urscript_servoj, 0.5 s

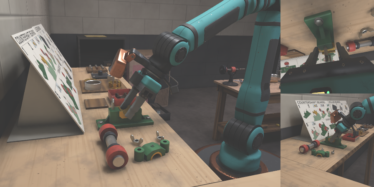R joints -25 -9 123 -18 32 29, 618 218 45, 57 9 -81, -14 99 1, 58. Camera 690 877 310, -16 -94 -30, -99 16 3
servoj([-0.4324, -0.1557, 2.1529, -0.3061, 0.5627, 0.5011])
rq_move(121)

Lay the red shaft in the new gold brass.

servoj([-0.4439, -0.1985, 2.1177, -0.2836, 0.6403, 0.4790])
